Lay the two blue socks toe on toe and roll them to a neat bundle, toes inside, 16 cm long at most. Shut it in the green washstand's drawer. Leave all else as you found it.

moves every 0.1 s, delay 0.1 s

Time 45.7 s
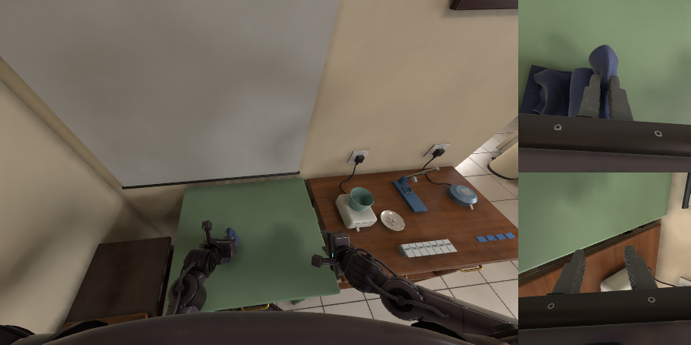C551 R555665305493577564491436576045e624580225 L470679311522578559597475497009e450616191 E500550

L484501496501490484500e496499498
L483504496502490484500
L482506496502490485500
L481508496502491485500
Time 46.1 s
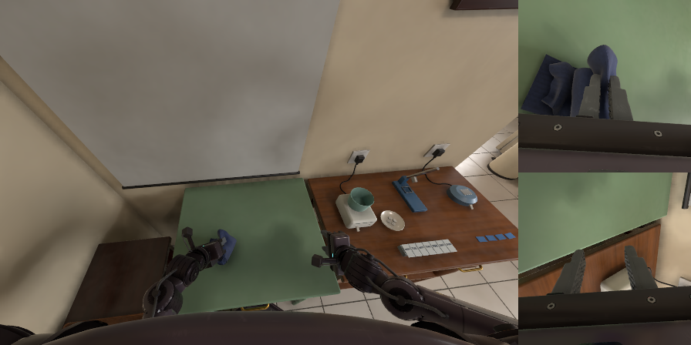C551 R555665305493577564491436576045e624580225 L463679310530571564588453511009e450616189 E500550

L480511497503491485500
L478516497503490485500
L478519496503490486531
L486512497503494491500
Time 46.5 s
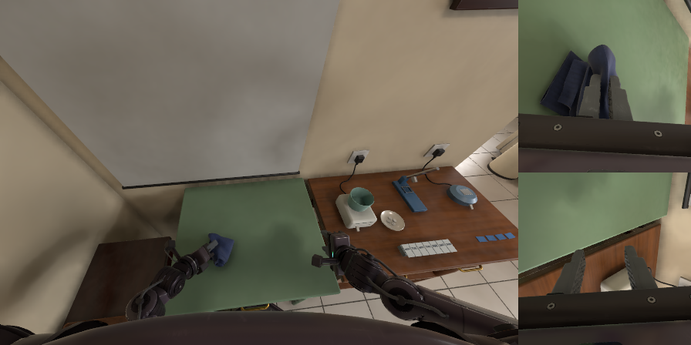C551 R555665305493577564491436576045e624580225 L454684309535561571572434520009e448617191 E500550

L495504498
hold
hold
hold
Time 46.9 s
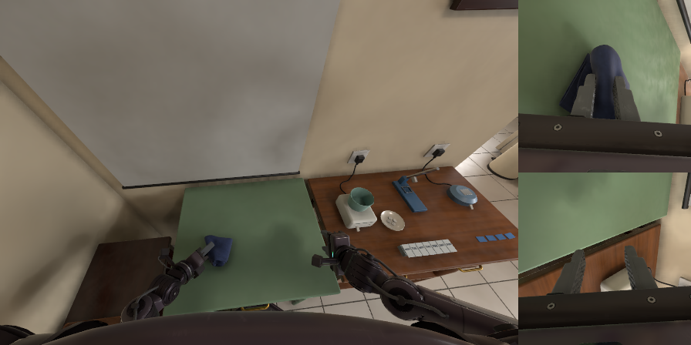C551 R556665305493577564491436576045e624580225 L451688308536556575565428522027e448617192 E500550

hold
hold
L499498498500500501500
L495493491498502504500
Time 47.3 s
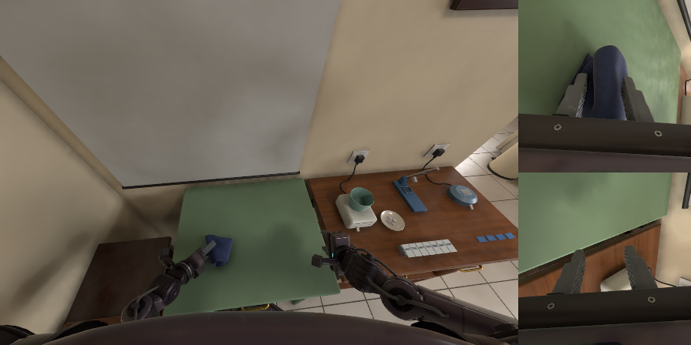C551 R556665305493577564491436576045e624580225 L451688308536556575566428522040e448617192 E500550

L493488483496504507500
L497483484495505510500
L503480489494506513500
L507478493493507515500
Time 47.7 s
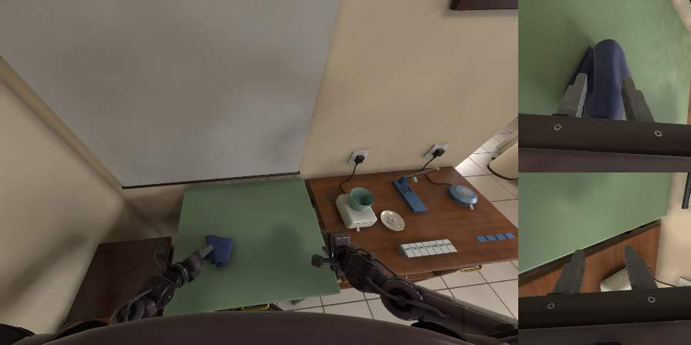C551 R556665305493577564491436576045e624580225 L450682302533565569576439522040e447614186 E500550

L509478495492507515506
L509484496492507514500
L507491496493507514527
L506497495493507515500
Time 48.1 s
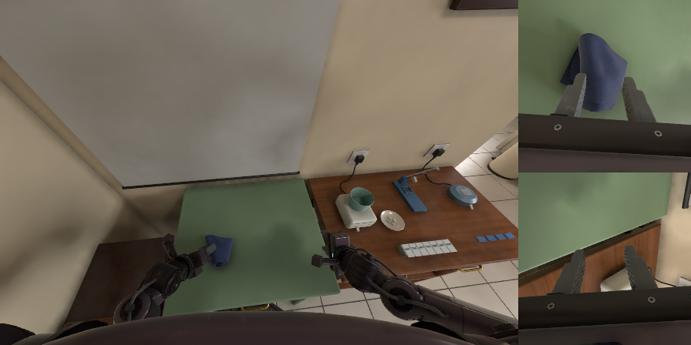C551 R555665305493577564491436576045e624580225 L453674300523579557590460519049e447611183 E500550

L506501494493507515532
L506502494493507514500
L506502494492507514529
L505503495492507514500
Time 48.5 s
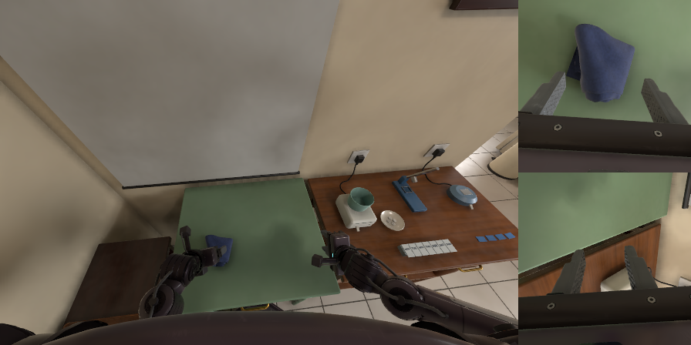C551 R555665305493577564491436576045e624580225 L456674298510588546598483512095e440612184 E500550

L503505494493507514500
L499504495496504509500
hold
hold
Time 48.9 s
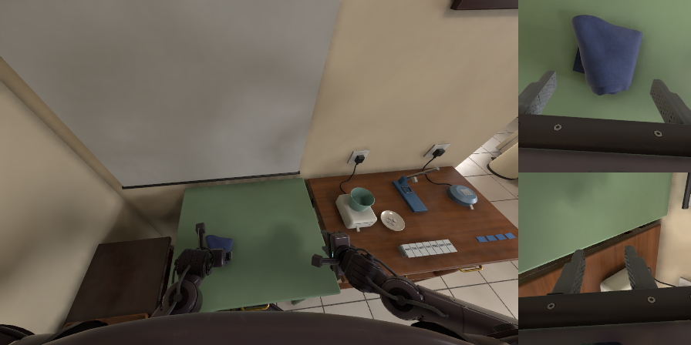C551 R556665305493577564491436576045e625580225 L458676296498593538600500504110e418616197 E500550

hold
hold
hold
L503517507500505500500
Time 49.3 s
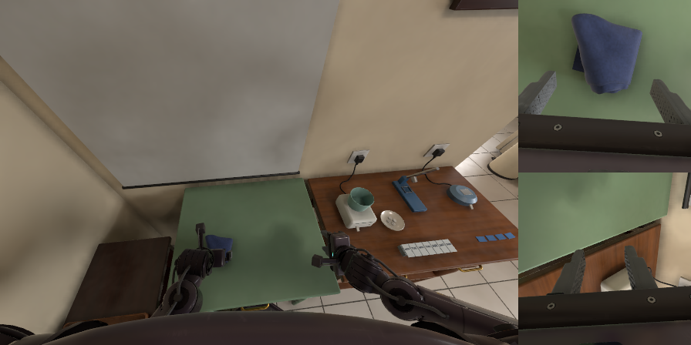C551 R555665305493577564491436576045e624580225 L458675296498593538600500504110e418616197 E500550

L507535513500510500500
L506539514500507500500
L503535513
L500525509
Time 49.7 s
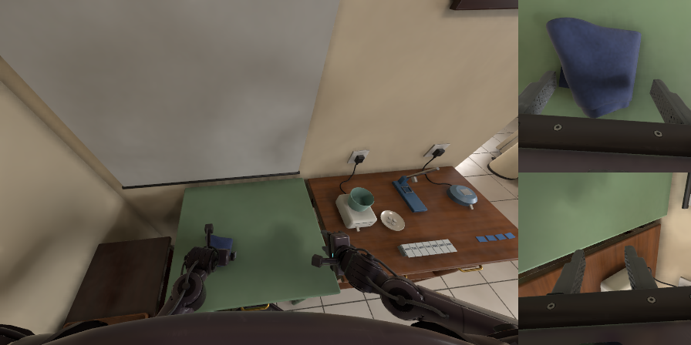C551 R555665305493577564491436576045e624580225 L460690302501593537600501495110e427619198 E500550

L499514504
L499505501
hold
hold
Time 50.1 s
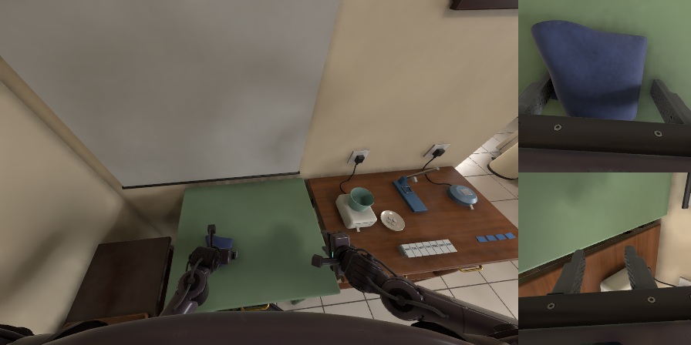C551 R555665305493577564491436576045e624580225 L460695304501593538600500495110e430621201 E500550

L499500500500501499460
L499500500500500499460
L500500499500500500460
hold
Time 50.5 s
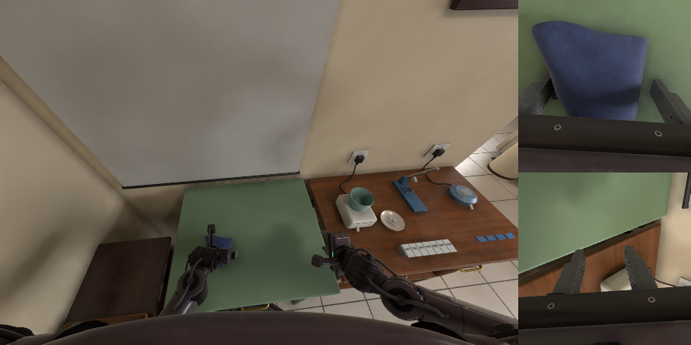C551 R555665305493577564491436576045e624580225 L460695304502593538600500495109e430621201 E500550

L499500499500500499460
L499500499500500499460
L500500499500500500490
L500500499500500500490
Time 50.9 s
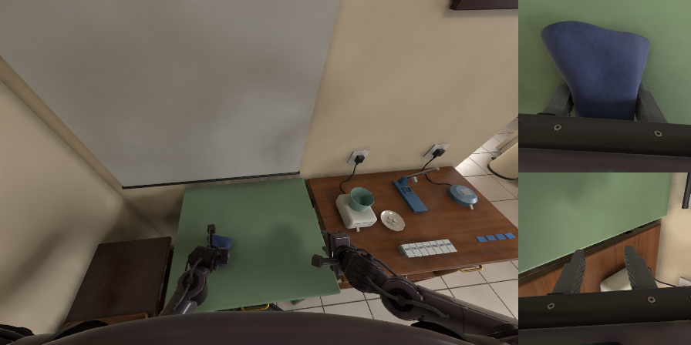C551 R555665305493577564491436576045e624580225 L460695304502593538600500494052e430621201 E500550

L500501499500500499490
L500500499500500499490
L499500499500500500490
L498501499500500500490
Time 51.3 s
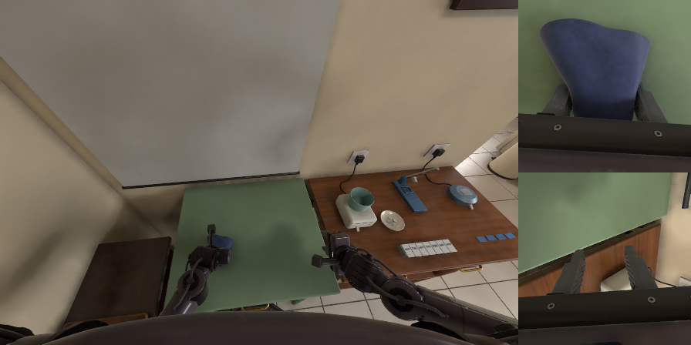C551 R555665305493577564491436576045e624580225 L460695304502593538600500494052e430621201 E500550

L499500500500500500490
L499500500500500500490
L499501499500500500490
L499500499500500500490
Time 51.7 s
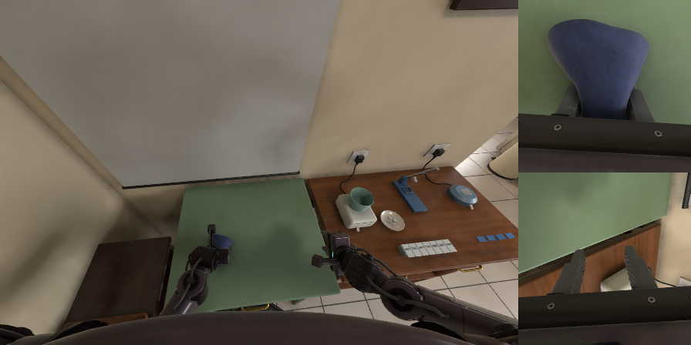C551 R555665305493577564491436576045e624580225 L460695304502593538600500494036e430621201 E500550

L500500499500500500490
L500501499500500499490
L499501499500500499490
L499500499500500500490
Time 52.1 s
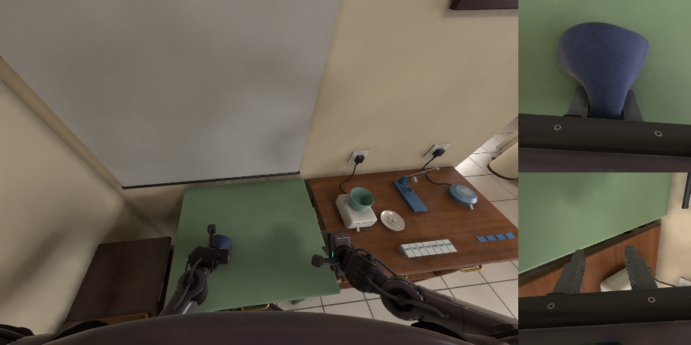C551 R555665305493577564491436576045e624580225 L460695304502593538600500494022e430621201 E500550

L499501499500500500490
L499501500500500500490
L499501499500500500490
L499501499
hold
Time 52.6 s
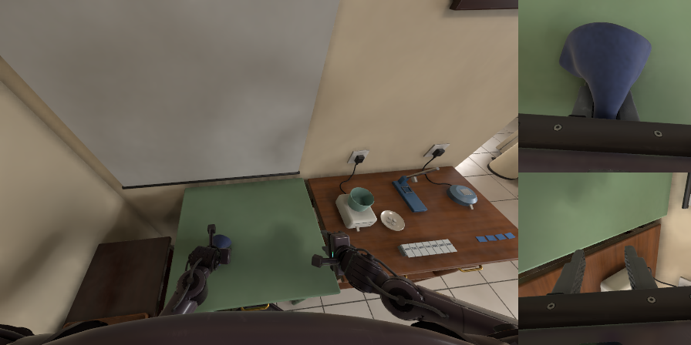C551 R555665305493577564491436576045e624580225 L460695304502593538600500494019e430621201 E500550

hold
L501484499
L504469499
L507468499499499500500
L509474499498499500500
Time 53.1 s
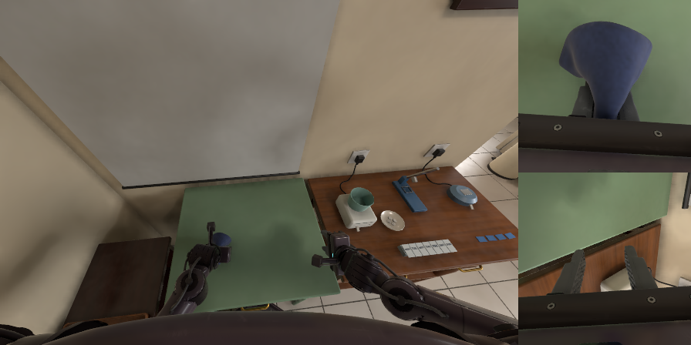C551 R555665305493577564491436576045e624580225 L461688304502593538600500494019e428621200 E500550

L515480499496499500500
L521484498495498500500
L528486497494498500500
L534489497493498500500
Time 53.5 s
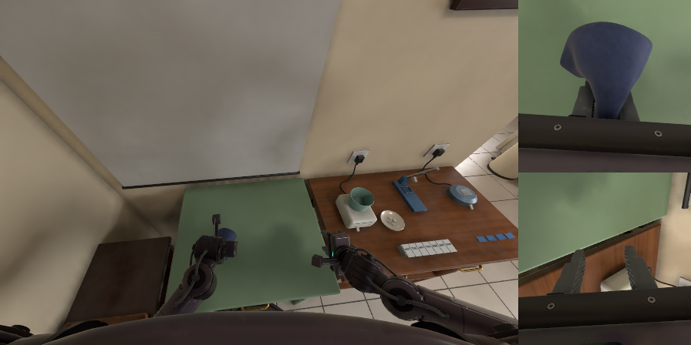C551 R555665305493577564491436576045e624580225 L468679303501594533600500496019e423622209 E500550

L540492496493497500500
L541495496494498500500
L525497497496499500500
L508498498
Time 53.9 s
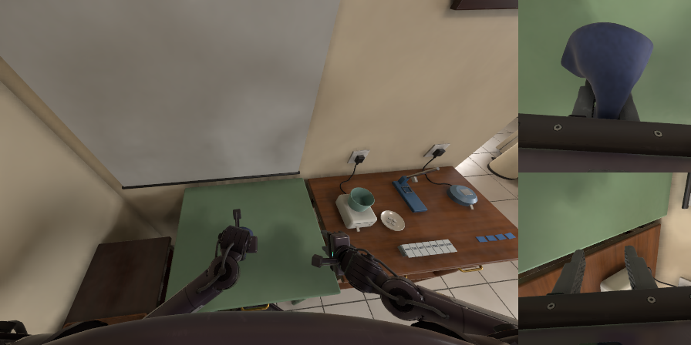C551 R555665305493577564491436576045e624580225 L485675302499597523600501500018e422625229 E500550

hold
hold
hold
hold
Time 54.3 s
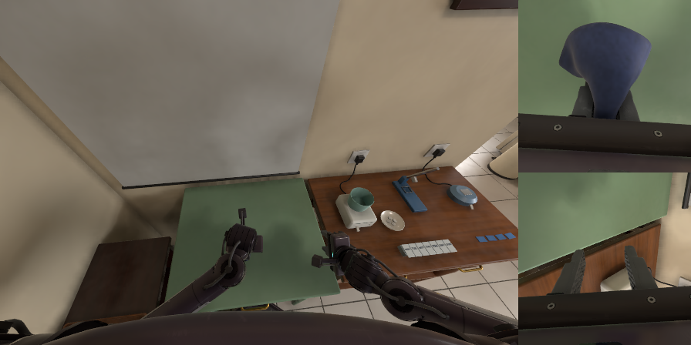C551 R555665305493577564491436576045e624580225 L487675301500598522600500500018e423625230 E500550

B499500500
B491501502
B479502506
B467502509
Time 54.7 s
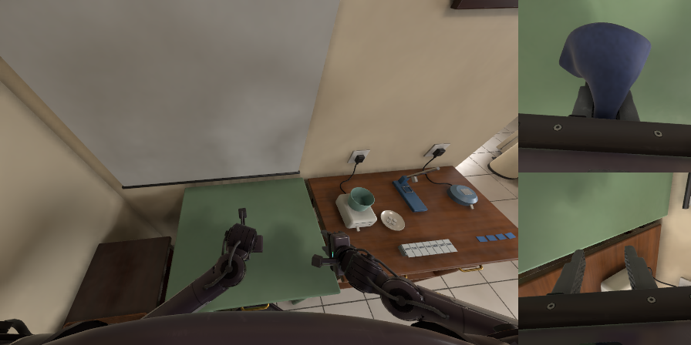C551 R555665304493577564491436576045e624580223 L487675301500598521600500500018e423625229 E500550

B456503511
B447504513
B442504515
B439504516
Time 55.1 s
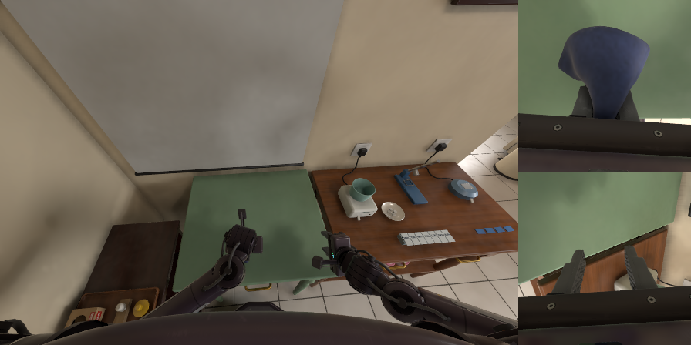C551 R555665304493577564491436576045e624579224 L487675300500598522600500500018e422625229 E500550

B439504516
B443504515
B449503513
B457503511
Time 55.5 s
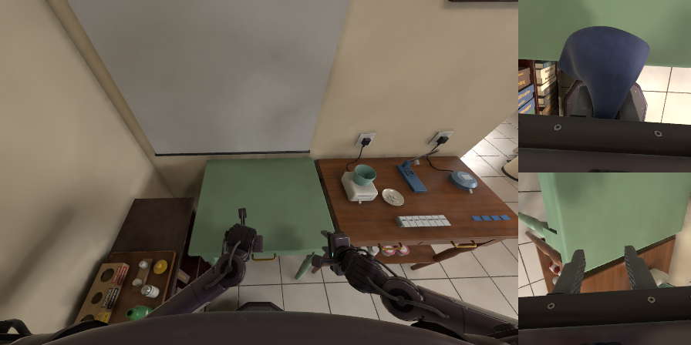C551 R555665305493577564491436576045e624580225 L487675302500598522600500500018e423626231 E500550

B467502509
B479502506
hold
hold
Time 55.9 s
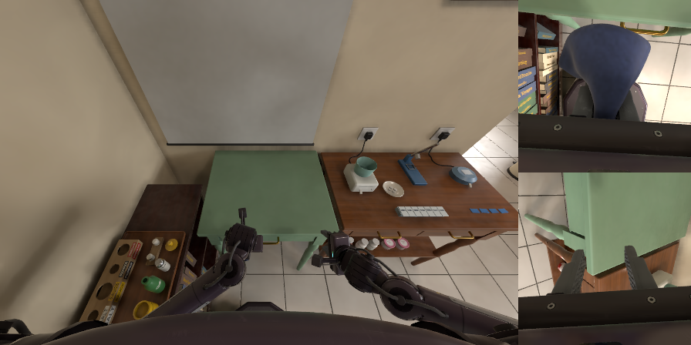C550 R555665306493576564491435576045e624580227 L487675303500597522600500500018e424626232 E500550

hold
hold
hold
hold
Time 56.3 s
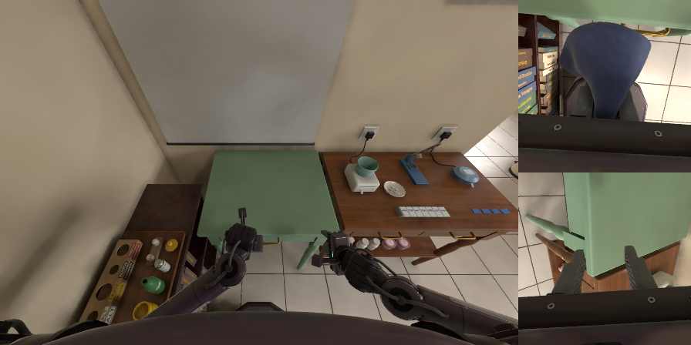C551 R555665305493577564491436576045e624580224 L487675301500598522600500500018e423625229 E500550

hold
hold
hold
hold
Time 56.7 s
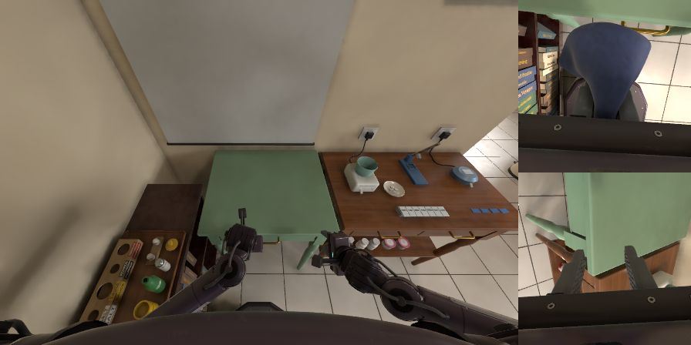C551 R555665305493577564491436576045e624580225 L487675302500598522600500500018e423625230 E500550

hold
hold
hold
hold
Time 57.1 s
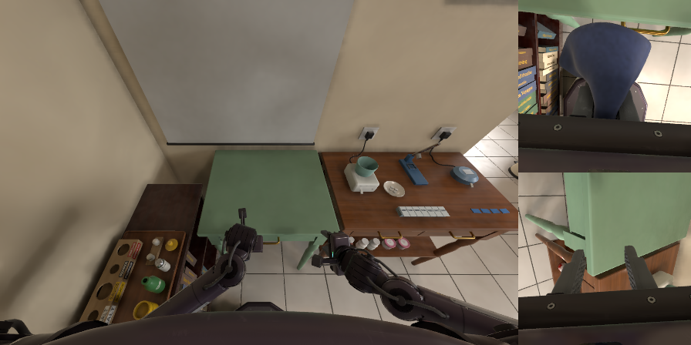C551 R555665305493577564491436576045e624580225 L487675302500598522600500500018e423625230 E500550

hold
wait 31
R496502498
R483516496503501500500
R469531494506502500500
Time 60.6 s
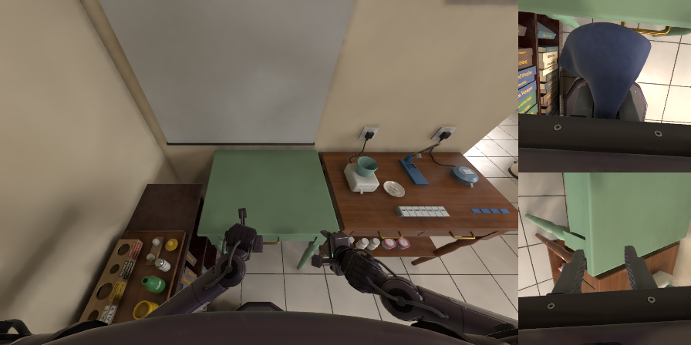C551 R555665305493577564491436576045e624581224 L487675302500598522600500500018e423625230 E500550

R462536493507503500500
R461536495507503500500
R462536498507503500500
R464535500506503500497
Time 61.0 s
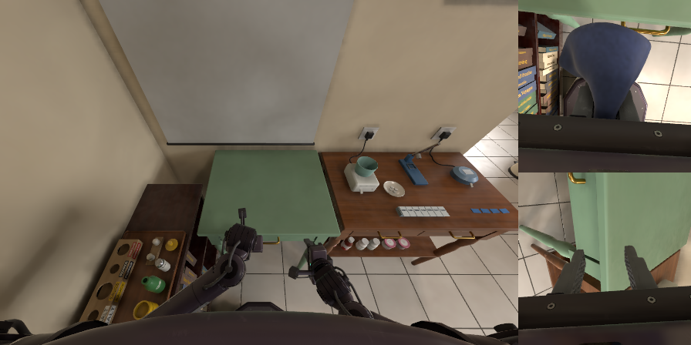C551 R540680303495570571495429570045e607605219 L487675302500598522600500500018e423625230 E500550

R465534502506503500500
R465534504505502501500
R465534507505502501500
R466533509505502500500
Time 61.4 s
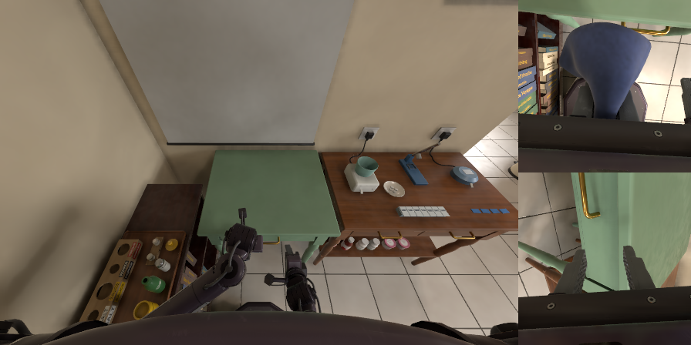C551 R525696304498564577498423564042e586620219 L487675302500598522600500500018e424625230 E500550

R467533512504502500500
R470531513504502500500
R482518508
R494506501500500500497
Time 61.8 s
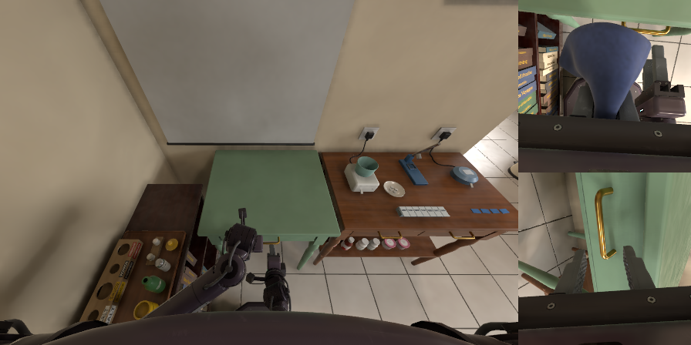C551 R511711310500557582500418557042e563627225 L487675302500598522600500500018e424625230 E500550

R501501499500500500497
R502500499500500500497
hold
hold
